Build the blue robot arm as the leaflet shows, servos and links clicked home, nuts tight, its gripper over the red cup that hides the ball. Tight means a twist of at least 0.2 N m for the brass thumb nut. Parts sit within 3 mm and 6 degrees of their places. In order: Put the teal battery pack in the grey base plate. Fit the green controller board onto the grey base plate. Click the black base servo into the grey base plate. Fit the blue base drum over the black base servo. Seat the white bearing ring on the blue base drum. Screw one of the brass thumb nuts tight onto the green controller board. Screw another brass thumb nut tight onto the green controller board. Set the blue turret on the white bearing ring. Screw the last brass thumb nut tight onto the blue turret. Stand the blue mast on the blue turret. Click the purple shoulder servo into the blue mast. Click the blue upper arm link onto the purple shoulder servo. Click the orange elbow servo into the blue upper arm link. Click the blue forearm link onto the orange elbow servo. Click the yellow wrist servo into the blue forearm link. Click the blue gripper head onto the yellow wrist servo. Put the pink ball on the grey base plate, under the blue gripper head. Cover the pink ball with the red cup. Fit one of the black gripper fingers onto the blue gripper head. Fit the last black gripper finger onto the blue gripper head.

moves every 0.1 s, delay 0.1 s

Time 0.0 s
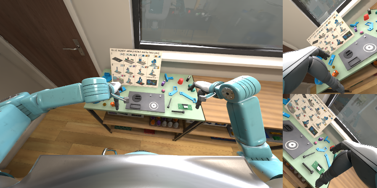C554 R571606321500600500500500600096t515488623i521606624m504606625e600601247 L470604319500600500500500400096t515512623i521394624m504394625e399572285

hold
R500502500 L500502500e501505499
R500507500e502505500 L500506500e503516497
R500513500e503511501 L500513500e504526496
R500518500e503517501 L500519500e505533497
R500523500e503521500 L500524501e505537496
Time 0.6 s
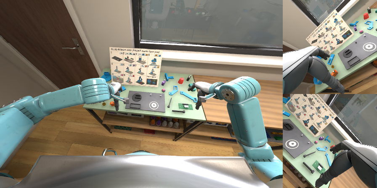C554 R571606320500600500500500600096t515488623i521606624m504606625e601600246 L470605318500600500500500400096t515512623i521394624m504394625e400576282

R500528501e503522498 L500528500e505539495
R500527501e502522498 L500527500500500500500e505536496
R500523500e502521500 L500523500e504532499
R500521500e502521502 L500521500e504530500
R500522500499500500500e502521502 L500522500e504531500
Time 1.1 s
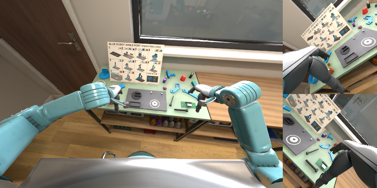C554 R571608317500600500500500600096t515488623i521606624m504606625e602600242 L470606314500600500500500400096t515512623i521394624m504394625e402583277

R500522500e502521501 L500522500e504531500
R500522500e503520501 L500522500e504530500
R500522500e503521500 L500522500e505530500
R500521500e502521501 L500521500e505530501
R500520500e502521501 L500520500e505529502
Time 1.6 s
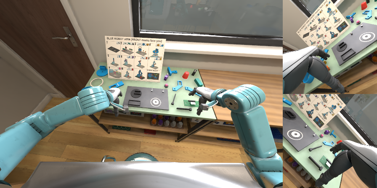C554 R571608313500600499500501600096t515488623i521606624m504606625e603600238 L470606310500600500500500400096t515512623i521394624m504394625e404588273

R500521500e503520501 L500521500e505530501
R500521500e503520501 L500521500e506531501
R500522500e502521501 L500521500e505530501
R500524501499500500500e501521501 L500520500e501524506
R500522501e501521504 L500517500e499516513
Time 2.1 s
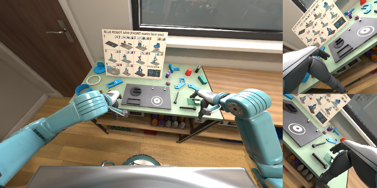C554 R571608308500600499500501600096t515488623i521606624m504606625e604599234 L470606305500600500500500400096t515512623i521394624m504394625e406591269

R500516501499500500500e501519507 L501513501e499513515
R500509501499500500500e501511505 L501507501e501508509
hold
hold
hold
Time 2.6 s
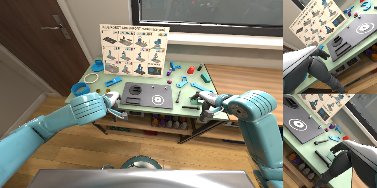C554 R571607306500600498500502600096t515488623i521606624m504606625e605599234 L470604303500600500500500400096t515512623i521394624m504394625e406589271

R500501500
Rt500501500i500499500m500499500
R503499503500502500500t500506501i500494501m500493500 L498500504499501500500
R508499508500506501500t500511501i500489501m500488500 L495500509499503500500
R518497518501512502500t500515501i500486501m500488500 L488497520498508501500
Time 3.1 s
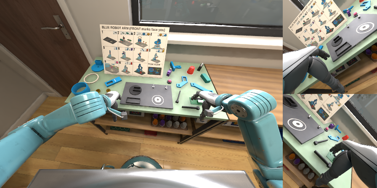C554 R572607308499600498504503600089t515494624i521599625m504599625e604599235 L469604305500600499498499400096t515512623i521394624m504394625e404589271

R528496528503520502500t500513500i500488500m500488500 L482493531497513501500
R535496539503526503500t500502500i500500499m500499500 L478490538496515500500
R538497547503529503500t500512500i500493500m500495500 L476487540497516500500
R537498552503531503500t500505500i500497500 L477485535499514500500
R535500554502532502500i500495500m500495500 L479485527500512500500
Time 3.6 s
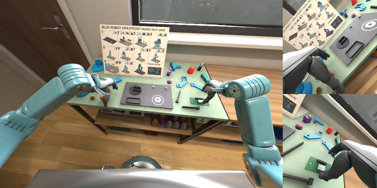C554 R589605329494600503548500588061t515511625i521586625m504588625e600598249 L458598323497600494473493404096t515512623i521394624m504394625e393578272

R532499555501532501500t500504500i500497500m500498500 L482486519500510500500
R529498555499532501500t501516498i500489499m500495499 L485487513501507500500
R527496553498532500500t500498500i500499500m500498500 L487487510502505500500
R525494549497532498500i500503500 L489489508502505500500
R522492543496530497500 L488489509502505499500
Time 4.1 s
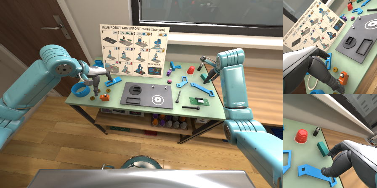C554 R605604357494600503588504547055t515513624i521582625m504584625e590586278 L450591330496600496460495409096t515512623i521394624m504394625e388572271

R519492537497527496500 L488489510501505499500
R515497528498521495500t500499500 L487489512501505499500
R509506518499513496500 L487488513502505498500
R504511509500507498500 L489489512502505498500
R501513503 L493492509501503498500
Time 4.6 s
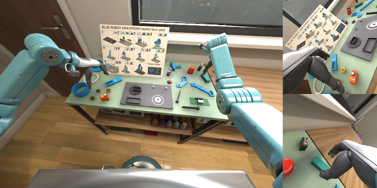C554 R611604369499600499599501515060t515509624i521584625m504584625e581569293 L444585337499600499451499413096t515512623i521394624m504394625e386568271

R501510501 L496495505
hold
hold
R500500500
L500500500500501500500
hold
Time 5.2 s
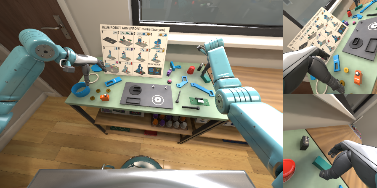C554 R612607369500600500599500515060t515509624i521584625m504584625e581570293 L443584338500600499450499413096t515512623i521394624m504394625e386567271

hold
R500504500t500505500i500495500m500495500
R500508499
R500511499t500505500i500495500m500495500
R500512500t500504500i500495500m500495500
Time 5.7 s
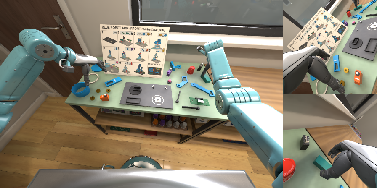C554 R612609369500600500599500515051t515513625i521580625m504580625e581571292 L443584338500600499450499414096t515512623i521394624m504394625e386567271

R500510500t500504500i500495500m500495500
R500507500t500504500i500495500m500495500
Rt500504500i500495500m500495500
Rt500504500i500495500m500495500
Rt500504500i500495500m500495500
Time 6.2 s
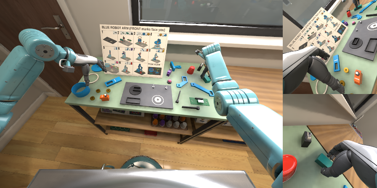C554 R612613369500600500599500515038t515519625i521572625m504572625e580572292 L443584338500600499450499414096t515512623i521394624m504394625e386567271

Rt500505500i500495500m500495500
Rt500505500i500495500m500495500
Rt500505500i500495500m500495500
Rt500505500i500495500m500495500
Rt500501500i500499500m500499500
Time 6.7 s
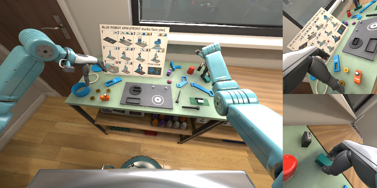C554 R612612369500600500599500515025t516525625i521565626m504565626e581572292 L443584338500600499450499414096t515512623i521394624m504394625e386567271

Rt500508498i500496499m500498499
Rt501515496i500492497m500496498
Rt501520494i499489496m500494497
R500495500i499489496
R500490500i499487496m500493497
R500483500
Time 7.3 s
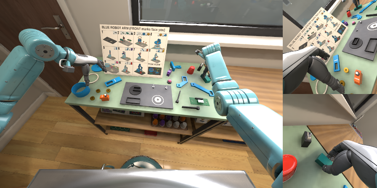C554 R612611369500600500599500515022t515527624i521564625m504565625e581572292 L443584338500600499450499414096t515512623i521394624m504394625e386567271

R498479500500500499500
R487480498501496498500
R473485496501492497500
R457492493502486495500
R444497491504482493500e492531482
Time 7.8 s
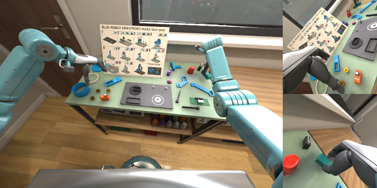C554 R604602368503600502597496523022t515527624i521564625m504565625e579577290 L443584338500600499450499414096t515512623i521394624m504394625e386567271

R437499489504480492500e491529481
R436497489504479492500
R437495488504479493500
R437495487504480494500
R438495485503480494500
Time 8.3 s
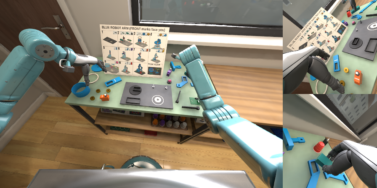C554 R572600362515598514581480556022t515527624i521564625m504564625e573590281 L443584338500600499450499414096t515512623i521394624m504394625e386567271

R439494483503480494500e488510493
R440493481503480495500e488508494
R441494479502481497500e486507494
R442495477501482498500e484506495 L500500500
R443496474500483499500e482506495
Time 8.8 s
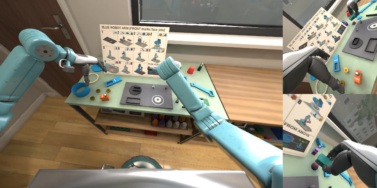C554 R540597353516595525554470579022t515527624i521564625m504564625e565594278 L443584338500600499450499414096t515512623i521394624m504394625e386567271

R445497471499484501500e481506494
R447498469498484502500e479505494
R448500468496484503500e478505494
R448501467495485504500e477503495
R448501466494486505500e483495504
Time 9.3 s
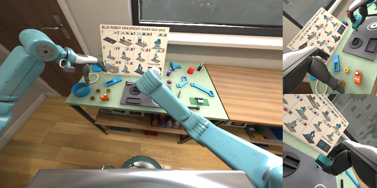C554 R511596337507596525529474592022t515527624i521564625m504564625e554597275 L443584338500600499450499414096t515512623i521394624m504394625e386567271

R450501467493487505500e490487513
R460502473494489504500e495486515
R470505480496491503500e498488512
R483511488497495502500e504493508
R494516496e509496505
